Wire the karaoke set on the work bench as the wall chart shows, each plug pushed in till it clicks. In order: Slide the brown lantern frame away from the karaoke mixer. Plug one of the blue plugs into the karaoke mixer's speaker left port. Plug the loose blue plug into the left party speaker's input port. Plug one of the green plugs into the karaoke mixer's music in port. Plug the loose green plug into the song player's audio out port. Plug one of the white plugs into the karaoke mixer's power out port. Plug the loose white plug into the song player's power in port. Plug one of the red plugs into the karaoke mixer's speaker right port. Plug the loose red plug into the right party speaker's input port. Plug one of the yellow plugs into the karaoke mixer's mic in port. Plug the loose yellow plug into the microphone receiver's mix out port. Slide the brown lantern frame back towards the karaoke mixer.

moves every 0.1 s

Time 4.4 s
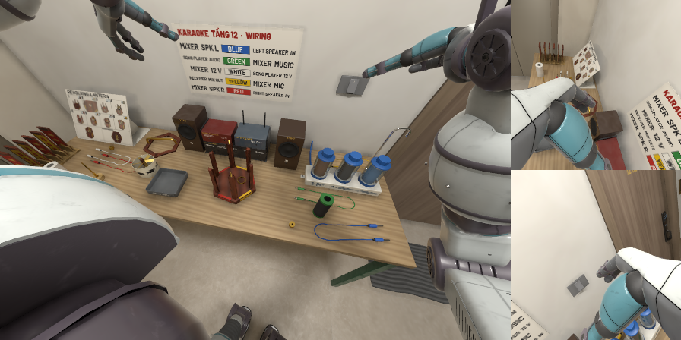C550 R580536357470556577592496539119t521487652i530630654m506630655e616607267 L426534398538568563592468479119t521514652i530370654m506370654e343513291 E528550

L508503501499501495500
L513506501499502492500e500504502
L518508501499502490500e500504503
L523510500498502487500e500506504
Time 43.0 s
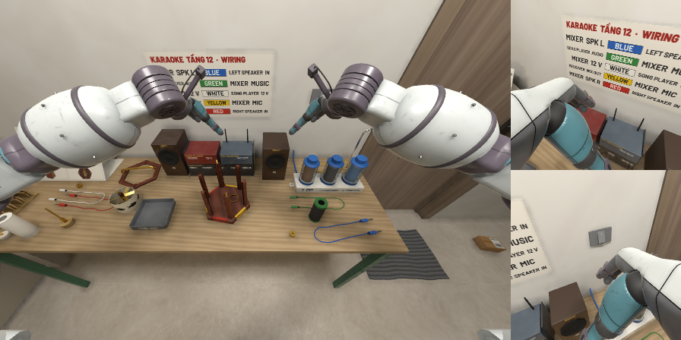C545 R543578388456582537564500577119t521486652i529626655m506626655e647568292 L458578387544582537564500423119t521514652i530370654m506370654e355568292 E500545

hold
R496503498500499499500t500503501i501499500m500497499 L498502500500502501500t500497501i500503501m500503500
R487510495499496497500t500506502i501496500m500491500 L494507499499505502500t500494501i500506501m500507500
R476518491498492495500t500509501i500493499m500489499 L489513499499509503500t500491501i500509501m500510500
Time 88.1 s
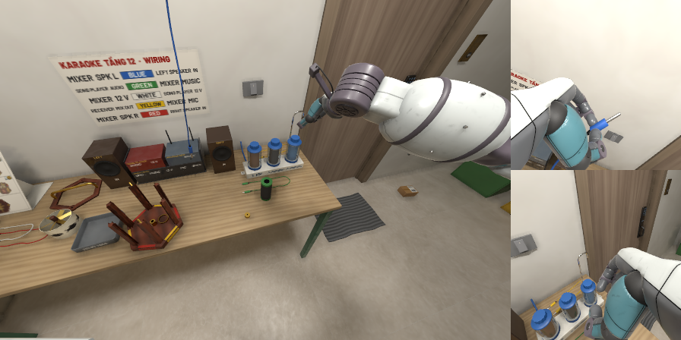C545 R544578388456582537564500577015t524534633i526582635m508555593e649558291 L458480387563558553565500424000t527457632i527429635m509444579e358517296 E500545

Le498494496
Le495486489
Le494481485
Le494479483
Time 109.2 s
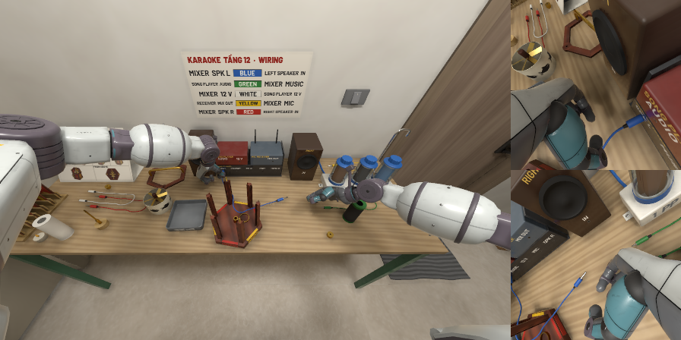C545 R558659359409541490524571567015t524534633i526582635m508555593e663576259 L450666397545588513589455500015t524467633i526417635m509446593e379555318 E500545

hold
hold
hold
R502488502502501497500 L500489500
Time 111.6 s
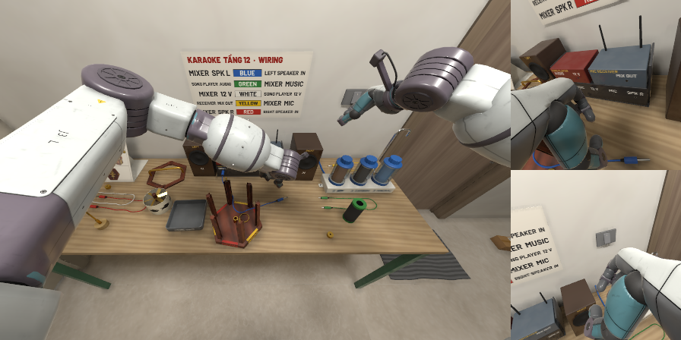C545 R573570380456582537564500577015t524534633i526582635m508555593e665551264 L520648377518598511564497423015t524467633i526417635m509446593e428542339 E500545

L514545493502513502500e499553497
L505547496502511500500e498542496
L501545497502510499500e498530497
L498538499501507499500e498522497
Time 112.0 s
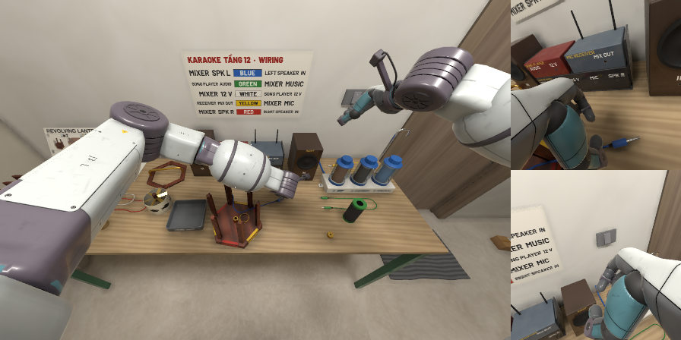C545 R573570380456582537564500577015t524534633i526582635m508555593e665551264 L524667375518598510550500413015t524467633i526417635m509446593e429559338 E500545

L498528499500505499500e498516497
L497515501
hold
hold
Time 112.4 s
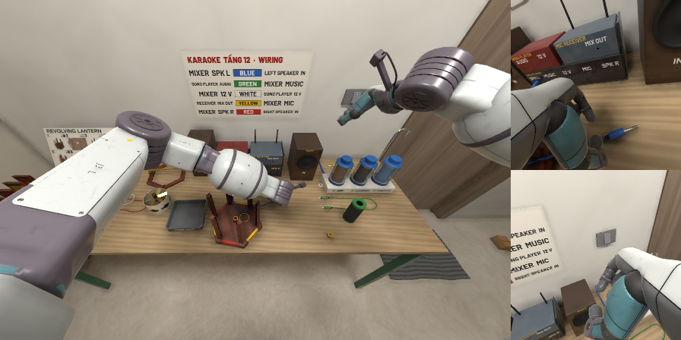C545 R573570380456582537564500577015t524534633i526582635m508555593e665551264 L523675375519598509546499411015t524467633i526417635m509446593e428564337 E500545

hold
hold
L507507503500504500500e500512498
L513514507501507500500e501523496
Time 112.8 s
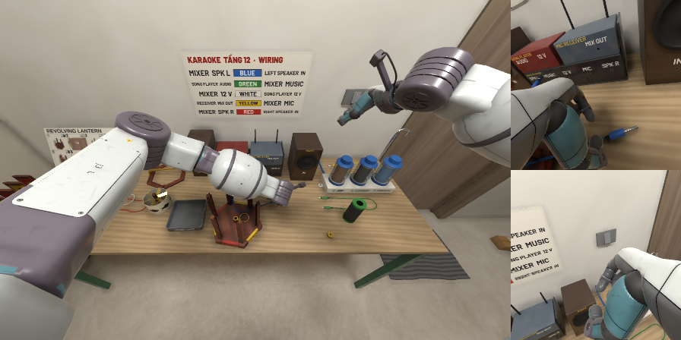C545 R573570380456582537564500577015t524534633i526582635m508555593e665551264 L524675376519598509544500410015t524467633i526417635m509446593e428565337 E500545

L515523508500509500500e504527495
L513524508501508500500e504528494
L508522505e500529492
L503519501e498525493
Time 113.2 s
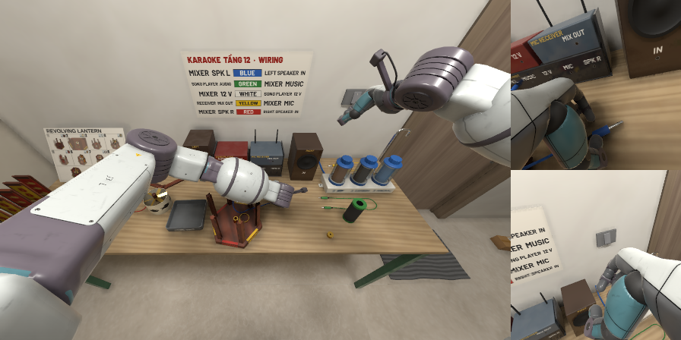C545 R573570380456582537564500577015t524534633i526582635m508555593e665551264 L529684378519598507535500406015t524467633i526417635m509446593e430576334 E500545

L500511500
hold
L499503500
Lt500500501
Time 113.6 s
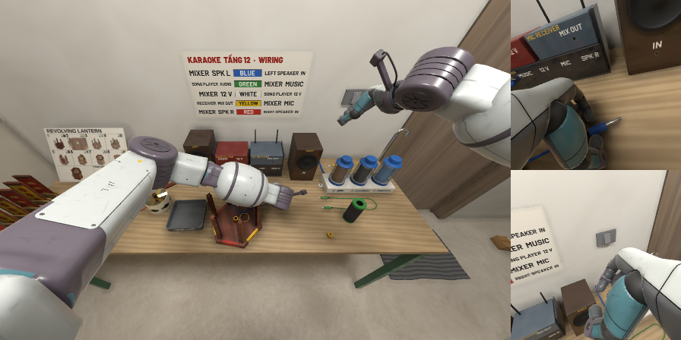C545 R573570380456582537564500577015t524534633i526582635m508555593e665551264 L530686379519598508535501406015t524467633i526417635m509446593e429579334 E500545

hold
L499502500t500497501i501503501
L500501500t500496500i501504500
L500500500i501505500
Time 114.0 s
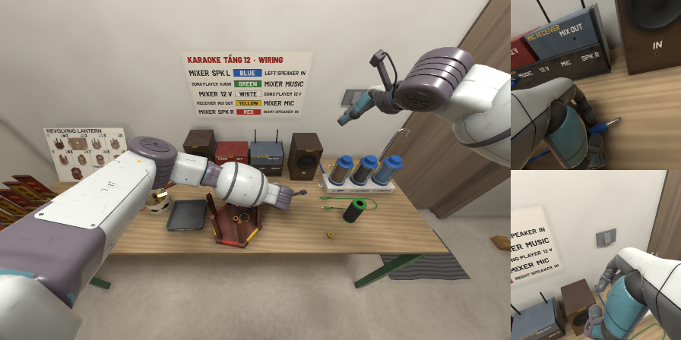C545 R573570380456582537564500577015t524534633i526582635m508555593e665551264 L530686378519598508535501406011t525464633i526420635m509446593e429579333 E500545

Lt499497500i500505500
Li500505500
Lt500498500i500505500
Lt500498500i500505500
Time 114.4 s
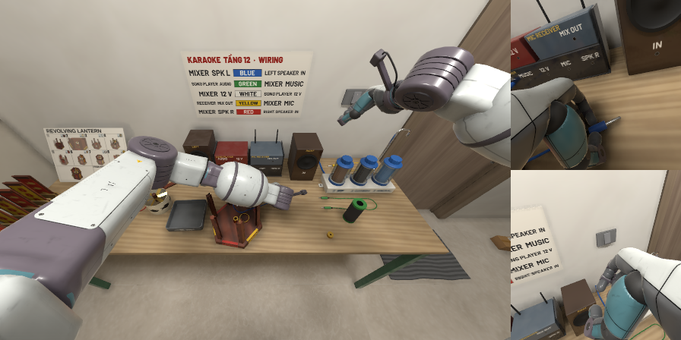C545 R573570380456582537564500577015t524534633i526582635m508555593e665551264 L530686378519598508535501406005t524461633i527426635m509446593e429579333 E500545

Lt500497500i500505500
Lt500496500i501505500
Lt500498499i500502498
Lt501492496i501507495m500500497
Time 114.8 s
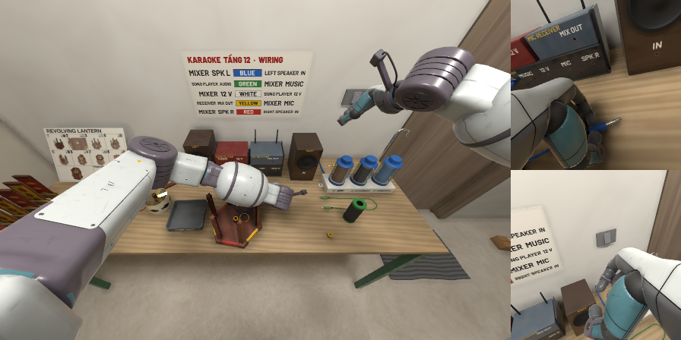C545 R573570380456582537564500577015t524534633i526582635m508555593e665551264 L530686378519598508535501406002t524460633i527429635m509446593e429579333 E500545

Lt502487493i503512492m500501496
Lt502486493i503513493
L500498501t502485494i502514493m500500496
L500489500m500500496
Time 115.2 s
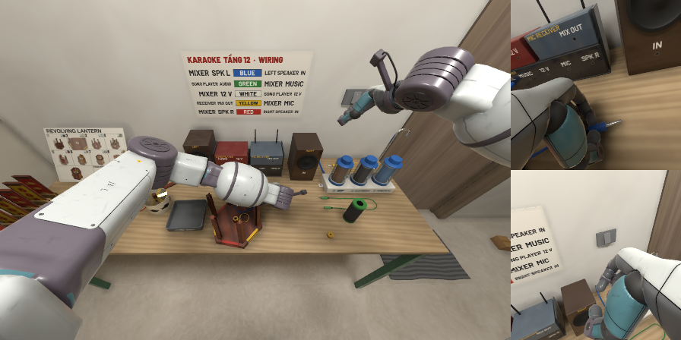C545 R573570380456582537564500577015t524534633i526582635m508555593e665551264 L530685378519598508535501406000t523458632i527430634m509446587e429579333 E500545

L499478500m500500496
L498467500500501500500m500500496e491478504
L497461499499503500500e488472505
L494455497499505500500m500500496e482467504
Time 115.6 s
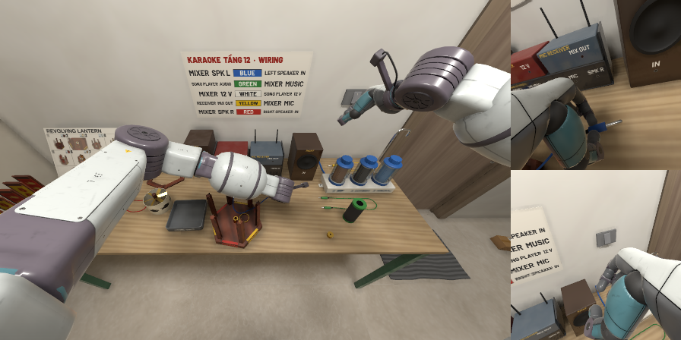C545 R573570380455582537564500577015t524534633i526582635m508555593e665551264 L529672378520598508533501406000t523458632i527430635m509446583e425571335 E500545

L490452495499507500500e476465502
L488448495500509500500e472461500
L486446495499510500500t504486494m500499498e470459498
L486446494499510500500e469459495
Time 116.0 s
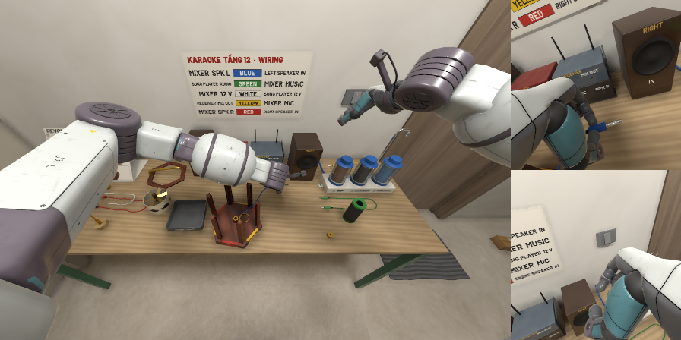C545 R573570380455582537564500577015t524534633i526582635m508555593e665551264 L524651375520598505521501402000t523458632i527430635m509446580e415556335 E500545

L485445494499510500500e468459493
L484446493499511500500e467459490
L481448492498511500500e465461487
L478448492499511500500e463462483
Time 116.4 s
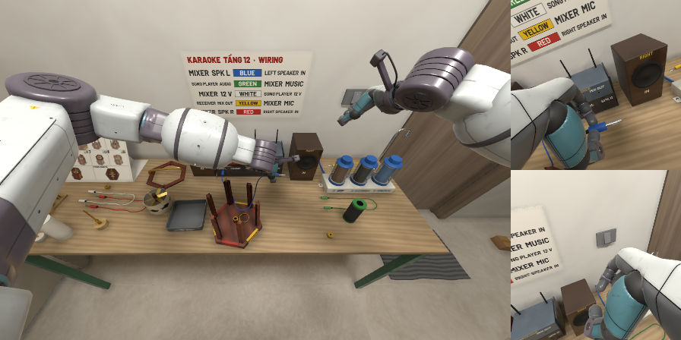C545 R573570380455582537564500577015t524534633i526582635m508555593e665551264 L517630372521598502507500400000t524458632i527430635m509445579e402541331 E500545

L476448492499512500500e462463479
L475450491499512500500e461465476
L472453493499511500500e461467474
L467460502499507500500e463474473
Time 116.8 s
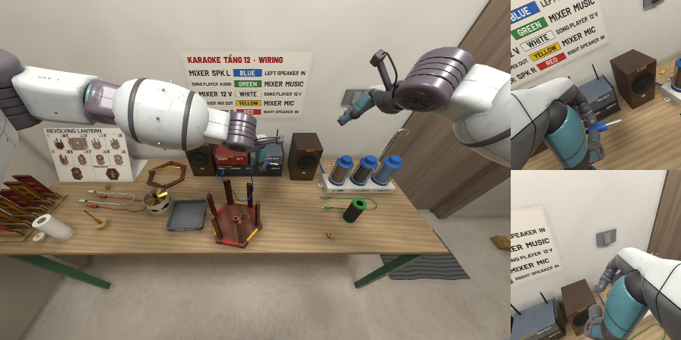C545 R573570380455582537564500577015t524534633i526582635m508555593e665551264 L507610369521598499491501400000t524458632i527430635m509445579e386526322 E500545

L463471514499502500500e467482475
L463488528499495500500e478494483
L466506537499488500500e490504493
L469517541499485500500e498511501
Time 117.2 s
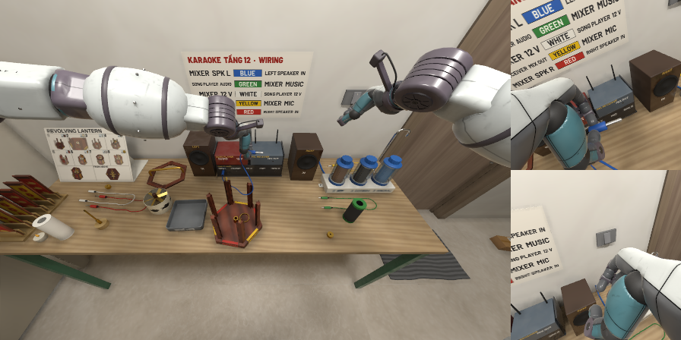C545 R573570380456582537564500577015t524534633i526582635m508555593e665551264 L493607380521598500501499400000t524458632i527430635m509445579e377523315 E500545

L473516541500485501500e501510503
L478514532500488501500e503509504
L485508523501491500500e503505503
L492504511501495500500e502502502
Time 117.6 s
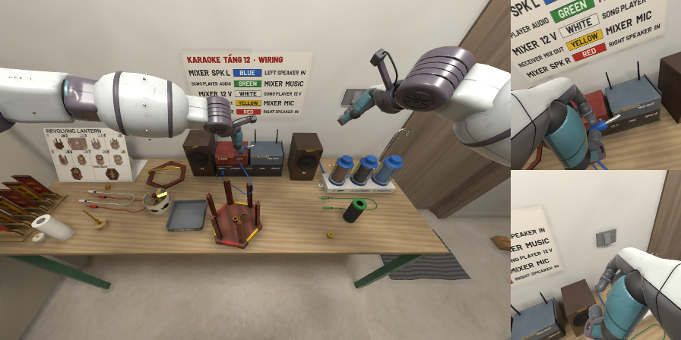C545 R573570380456582537564500577015t524534633i526582635m508555593e665551264 L484612392521598502516499401000t525458632i527430635m509445579e377526316 E500545

L497502503501498501500e502502501
Le501500500
hold
hold
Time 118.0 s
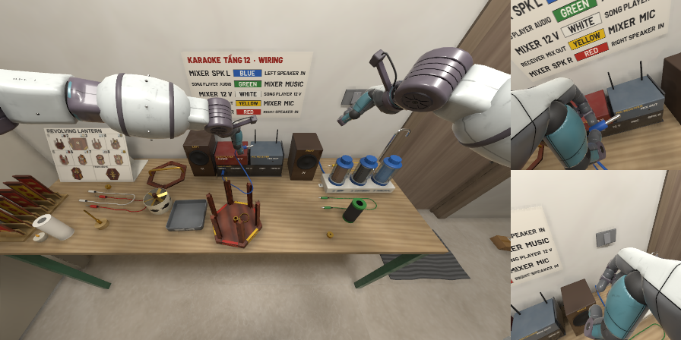C545 R573570380456582537564500577015t524534633i526582635m508555593e665551264 L484612392520598503517500401000t525458632i527430635m509445579e377527316 E500545

hold
hold
hold
L503497490500504500500
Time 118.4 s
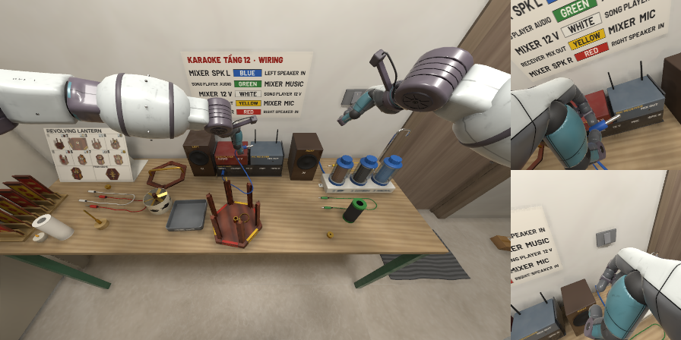C545 R573570380456582537564500577015t524534633i526582635m508555593e665551264 L484612392520598503517500401000t525458632i527430635m509445579e377527316 E500545

L508493478500508500500
L513489465500513500500e489492490
L515486456500517500500e488489488
L516483452499519500500e487487487
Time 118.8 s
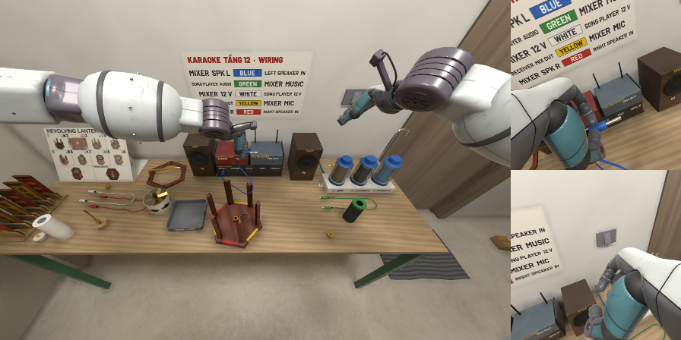C545 R573570380455582537564500577015t524534633i526582635m508555593e665551264 L490608378520598500498501400000t525458632i527430635m509445579e374525313 E500545

L516481453499519500500e487488488
L512477460499517499500e488486487
L508473468499516500500
L504470476499514500500
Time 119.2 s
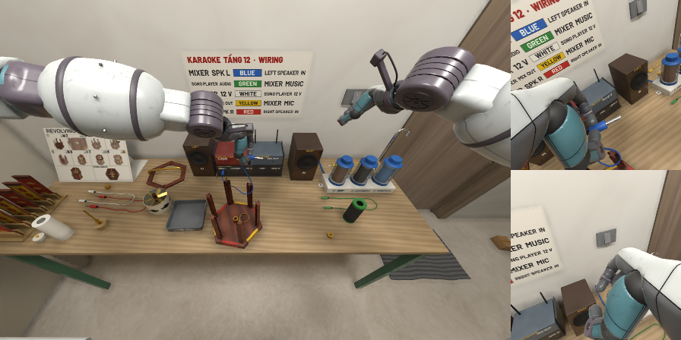C545 R573570380455582537564500577015t524534633i526582635m508555593e665551264 L494598362519598496475501403000t525458632i527430635m509445579e369519307 E500545

L502469482499512500500
L500469488498510499500e492483486
L499470494499509499500e493483487
L499473498499508500500
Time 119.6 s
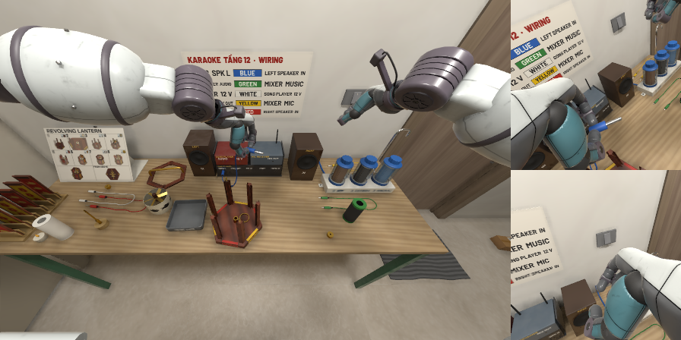C545 R573570380456582537564500577015t524534633i526582635m508555593e665551264 L494586358519598493462501408000t524458632i527430635m509445579e366513302 E500545

L499480499499506500500
L499487500
hold
hold
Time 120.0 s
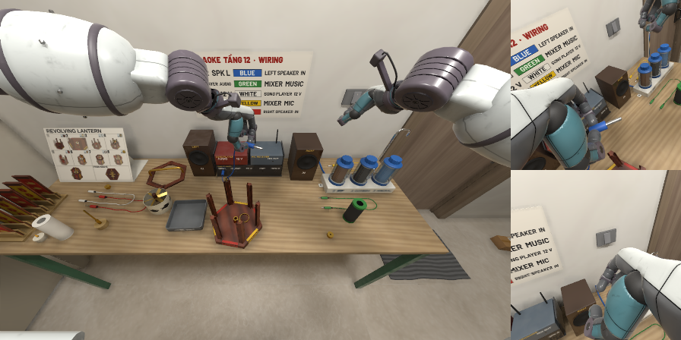C545 R573570380456582537564500577015t524534633i526582635m508555593e665551264 L494582357519598491458500409000t524458632i527430635m509445579e365510300 E500545

L500500500
hold
hold
hold
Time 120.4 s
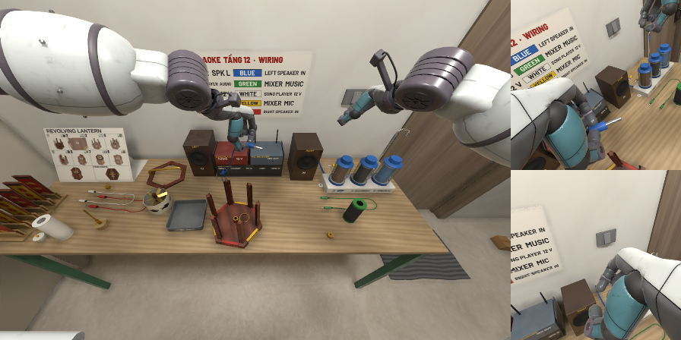C545 R573570380456582537564500577015t524534633i526582635m508555593e665551264 L494582357519598491458500409000t524458632i527430635m509445579e365510300 E500545

hold
hold
hold
hold
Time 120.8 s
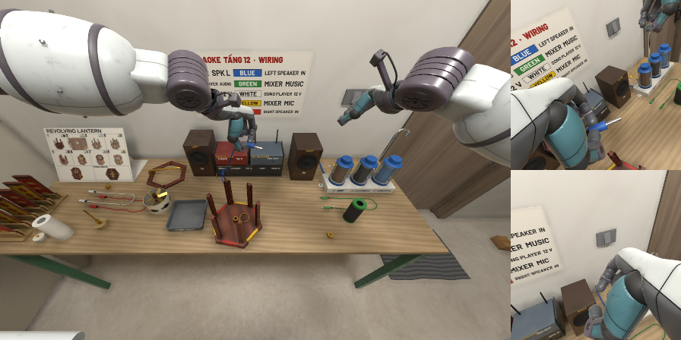C545 R573570380456582537564500577015t524534633i526582635m508555593e665551264 L494582357519598491458500409000t524458632i527430635m509445579e365510300 E500545

hold
hold
hold
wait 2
R497511500499498501500 L490497508500496500500
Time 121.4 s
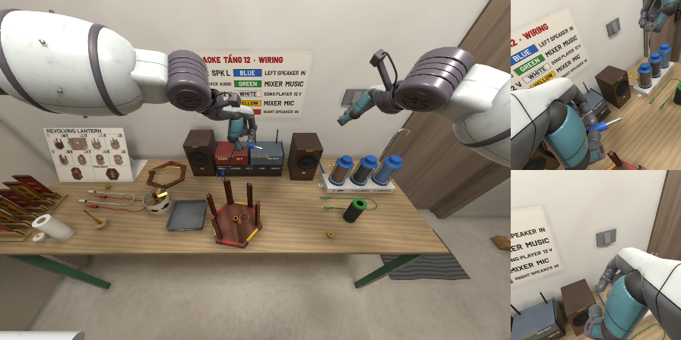C545 R573570380455582537564500577015t524534633i526582635m508555593e665551264 L494582357519598491459500409000t524458632i527430635m509445579e365510300 E500545

R493524501499496503500 L479494516500492500500
R489538502498493505500 L467490525500487500500e486499485
R487544502498492506500 L459489529500483500500e488497484
R486549502497491506500 L454487533500480500500e487497483
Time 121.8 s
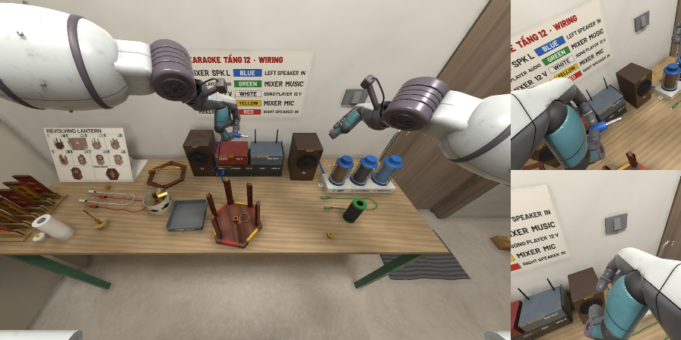C545 R568585380447580529556507583015t524534633i526582635m508555593e665555263 L480578367521598495477500403000t524458632i527430635m509445579e360510295 E500545

R486550502497491507500 L454487534500480501500e489499486
R485550502497491507500 L454488534500480501500e491499488
R486550502497492507500 L455489534500480501500e493499491
R485552502497491507500 L456495532500480501500e495499494
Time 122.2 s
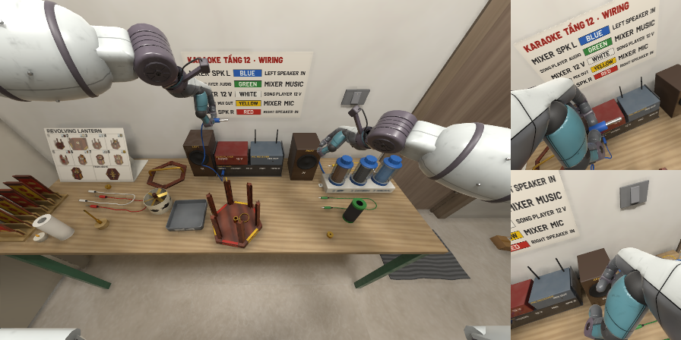C545 R562606381437576518545515588015t524534633i526582635m508555593e664560263 L461573381522598500505499400000t524458632i527430635m509445579e356510290 E500545

R485552503497491507500 L458500529500479501500e497500497
R485550503498491507500 L461506526501479501500e499501499
R486549503498492507500 L464511523501479501500e502501502
R486551502497492507500 L467521519500480502500
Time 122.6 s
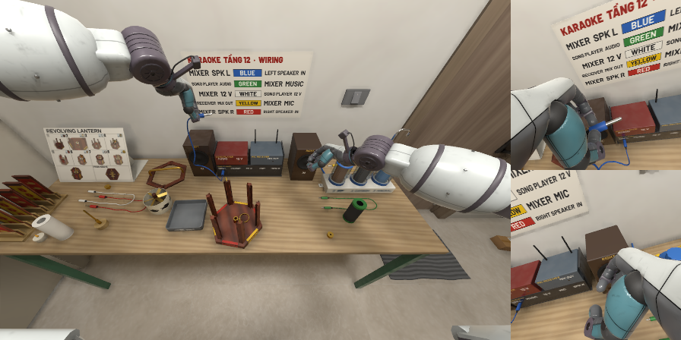C545 R555626381429570507531522592015t524534633i526582635m508555593e662568265 L446576391521598506533499406000t524458632i527430635m509445579e355511289 E500545

R485550503497492507500 L470526517500480502500
R485551503497491507500e489518514 L473534514500480501500
R485551503498491507500e488518516 L476538512501479501500
R485550503498491506500e486519517 L477542509501479501500
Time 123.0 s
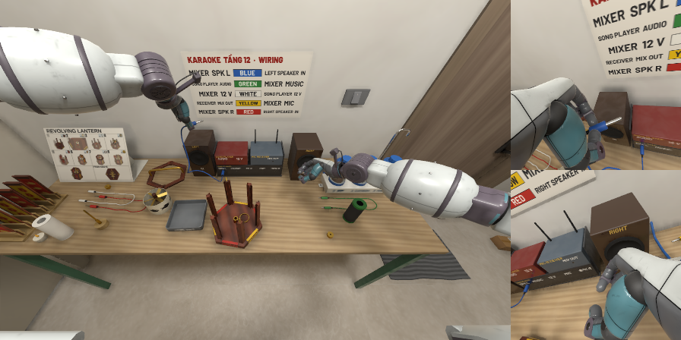C545 R549646381423563495517528594015t524534633i526582635m508555593e658575271 L435589397518598511558499418000t524458632i527430635m509445579e356515292 E500545

R485551502497492506500e483523517 L478544507501479502500
R486548504497492506500 L480544504500480501500
R486548503497492506500 L484545501500480501500
R488541501498494505500 L487550496500480501500e511518518
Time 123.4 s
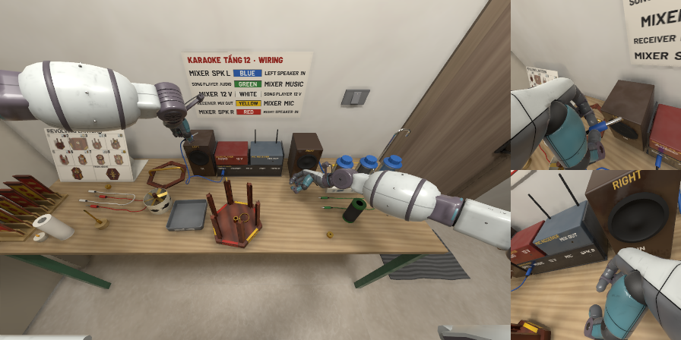C545 R542666382419556483503534594015t524534633i526582635m508555593e650586278 L426608399514598515578499438000t524458632i527430635m509445579e359522298 E500545

R491530501499496504500 L489551491500480501500e513517519
R496513501500498502500 L493551485500480501500e513519518
R498505500500499501500 L496553479500480501500e514524518
R500499500 L499554476500480501500e515526518
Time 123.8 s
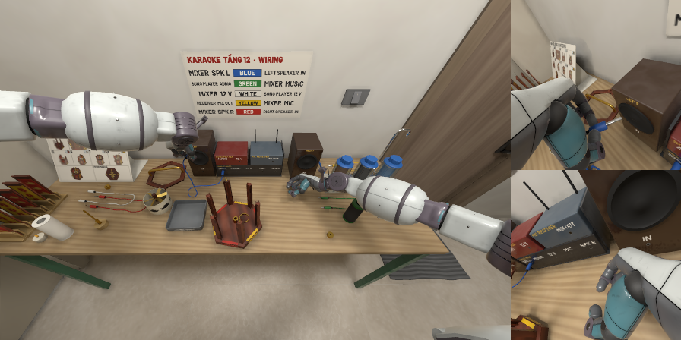C545 R541671382418554480499534594015t524534633i526582635m508555593e646593279 L423629393509598519593499462000t524458632i527430635m509445579e363529304 E500545

L501554474499481501500e512536515
L502555474499482501500e510545512
L502554476499482501500e511543512
L502551484499482501500e517535514
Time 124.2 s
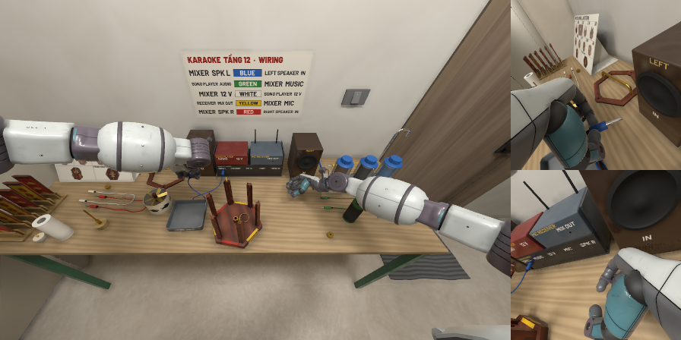C545 R541671382418554480500534594015t524534633i526582635m508555593e646593278 L424650383503598519599500487000t524458632i527430635m509445579e368545309 E500545

L502546494499484501500e520530516
L502529509500490501500e519519514
R501501500 L501514518500496500500e515509511
L500502515500499500500
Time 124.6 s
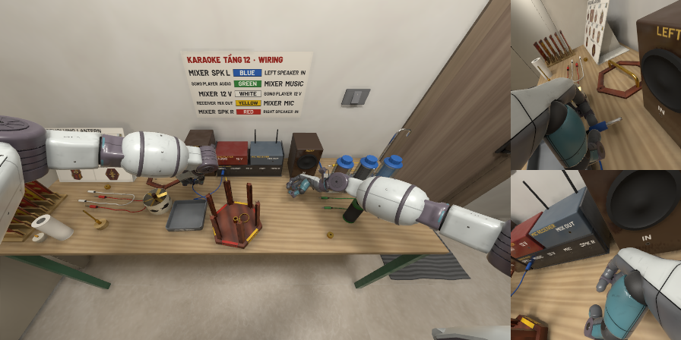C545 R541671382418554480500534594015t524534633i526582635m508555593e646593278 L424661387500598519600500500000t524458632i527430635m509445579e374553315 E500545

L500500506
hold
hold
hold
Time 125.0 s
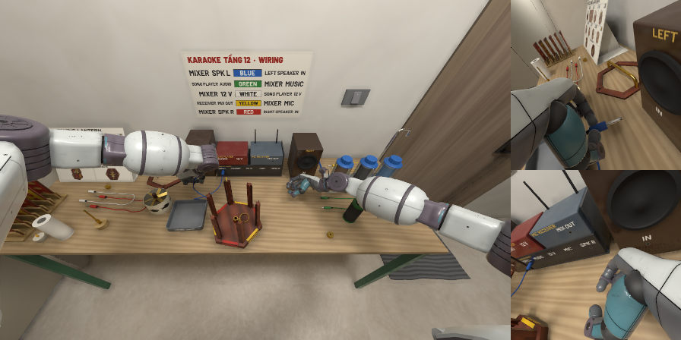C545 R541671382418554480500534594015t524534633i526582635m508555593e646593279 L424661387500598519600500500000t524458632i527430635m509445579e376554316 E500545

hold
L500502509
L499504520500499500500
L500508531
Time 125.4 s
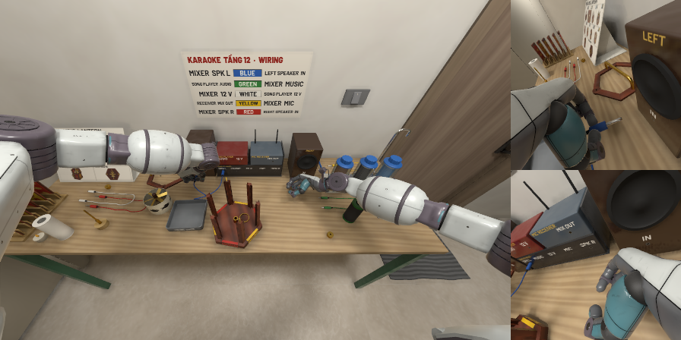C545 R541671382418554480500534594015t524534633i526582635m508555593e646593279 L424662393500598518600500501000t524458632i527430635m509445579e377554317 E500545

L500512535500499500500e521509513
L500522529e521513512
L500530519501499500500e518517509
L500531509e513518505
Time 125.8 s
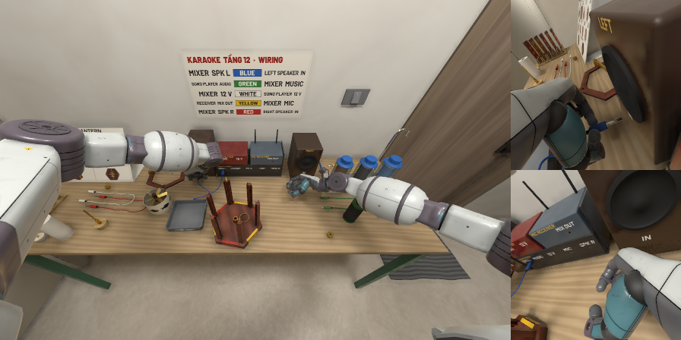C545 R541671382418554480500534594015t524534633i526582635m508555593e646593278 L424672403500598518600500502000t524458632i527430635m509445579e385560321 E500545

L499523504e508514503
L500511502e504506501
hold
hold
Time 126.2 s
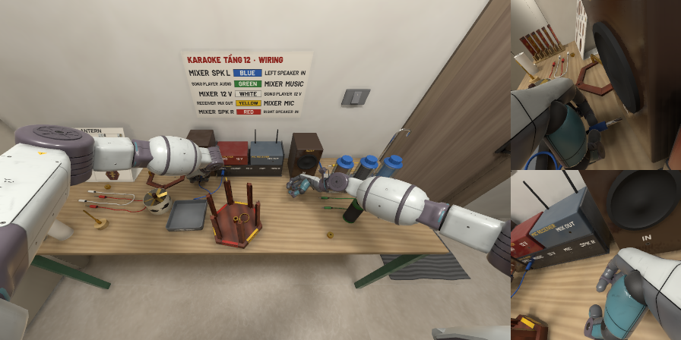C545 R541671382418554480500534594015t524534633i526582635m508555593e646593278 L424676403500598519600500502000t524458632i527430635m509445579e388563322 E500545

hold
hold
R504489500
R509475500
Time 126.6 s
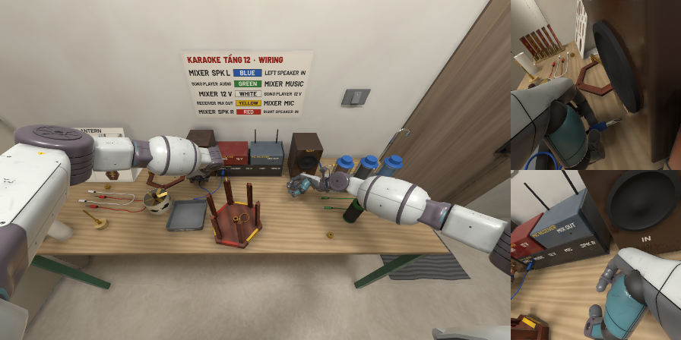C545 R542668382418554480500534594015t524534633i526582635m508555593e647592278 L424676403500598519600500502000t524458632i527430635m509445579e388563322 E500545

R516459501e515475494
R518451500
R520445500
R520445500
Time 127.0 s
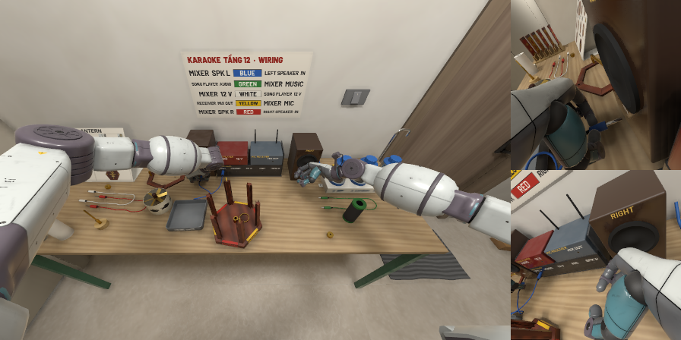C545 R549649382418554481500534594015t524534633i526582635m508555593e653582275 L424676404500598519600500502000t524458632i527430635m509445579e388563322 E500545

R521444501
R521443501e514473489
R520443500e513473490
R519443501500499500500e511475491
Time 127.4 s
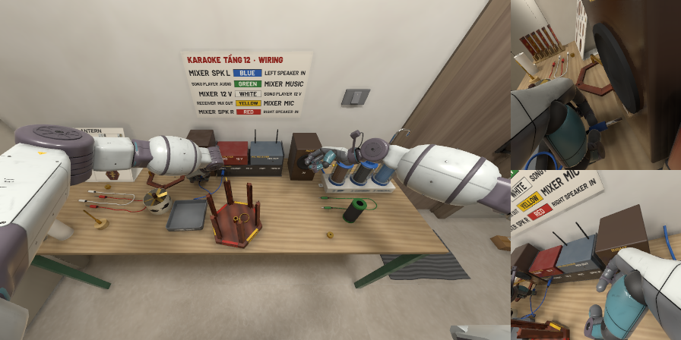C545 R557626382418554481500534594015t524534633i526582635m508555593e659571270 L424676403500598519600500502000t524458632i527430635m509445579e388563322 E500545

R514442504500499499500
R507442509500499498500
R490449516501498497500
R473460523502498495500
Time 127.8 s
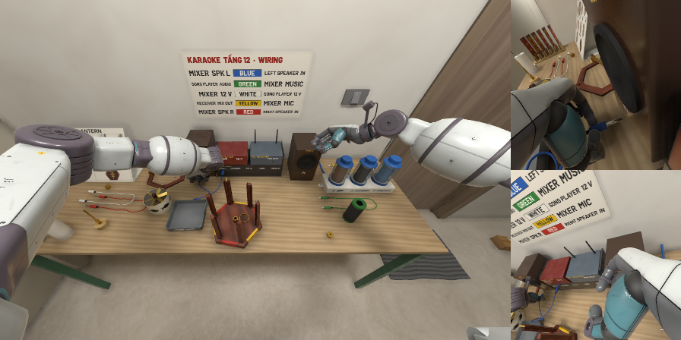C545 R558604387420557480500533594015t524534633i526582635m508555593e660564271 L424676404499598519600500502000t524458632i527430635m509445579e388563323 E500545

R457475528502498494500
R450488531503498493500e473498548
R446498530503498494500e469500549
R446501528503498494500e466500547
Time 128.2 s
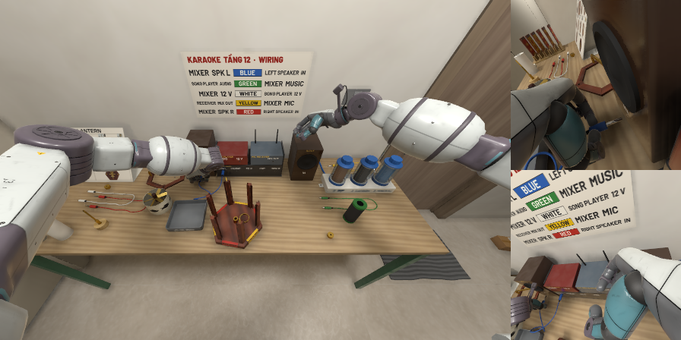C545 R538600398426564480500530595015t524534633i526582635m508555593e651563288 L424676403499598519600500502000t524458632i527430635m509445579e388563322 E500545

R446503527503498494500e463501545 L500499500
R446503527503498493500
R446505528503499493500
R445505529503499493500
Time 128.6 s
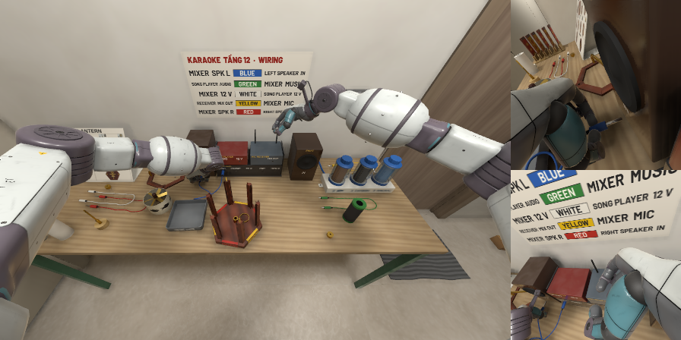C545 R517601409433571480499527596015t524534633i526582635m508555593e634564307 L424676404499598519600500502000t524458632i527430635m509445579e388564322 E500545

R445505529504499494500e454496540
R445504528504499494500
R446504527503499493500
R446504527503499493500
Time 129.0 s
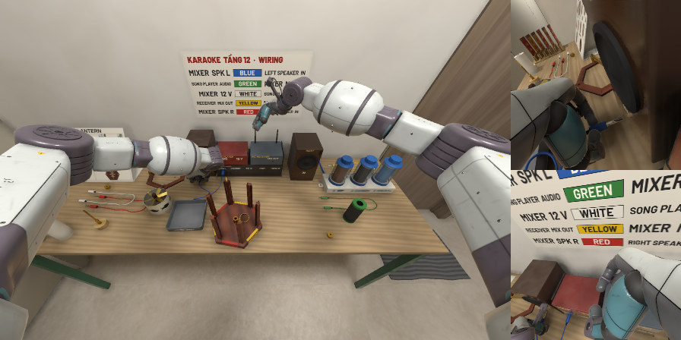C545 R495603420440577481499524597015t524534633i526582635m508555593e615562322 L424676403499598519600500502000t524458632i527430635m509445579e388563322 E500545

R445504528504499493500e443493531
R445505528504498494500e441492528
R444506525503498494500e439492524
R443507522503499495500e438495520
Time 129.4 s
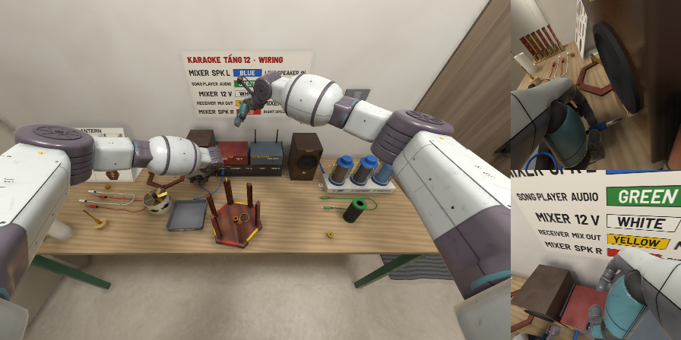C545 R474605431447583482498520598015t524534633i526582635m508555593e591560333 L424676404499598519600500502000t524458632i527430635m509445579e388563322 E500545

R442510518503500496500e438497516
R442512514503500497500e439500513
R441514509502500498500e441502509
R441515505e442503506
